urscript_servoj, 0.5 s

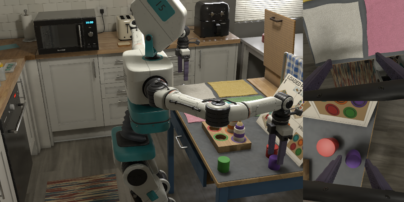R joints 97 61 -100 78 -86 87 -163, 511 -432 916, 0 0 -100, 1 -100 0, 68. L joints -1 109 16 128 114 -89 41, 310 349 1020, 0 0 -100, 0 -100 0, 128. Torso joints 344. Base. Camera -201 -1597 1776, 14 90 -42, 98 -17 -3
servoj([1.6976, 1.0603, -1.7403, 1.3672, -1.4962, 1.5219, -2.8486]) # right
rq_move(119) # right
servoj([-0.0172, 1.9057, 0.2745, 2.2396, 1.9893, -1.5541, 0.7154]) # left
rq_move(0) # left
set_torso([0.344])
set_base([0.000, 0.000, 0.0000])

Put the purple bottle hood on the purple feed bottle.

servoj([1.6465, 1.0589, -1.7578, 1.3683, -1.5111, 1.4545, -2.8455]) # right
servoj([-0.0224, 1.8979, 0.2648, 2.2472, 1.9738, -1.5456, 0.7194]) # left
set_torso([0.350])
set_base([0.000, 0.000, 0.0002])
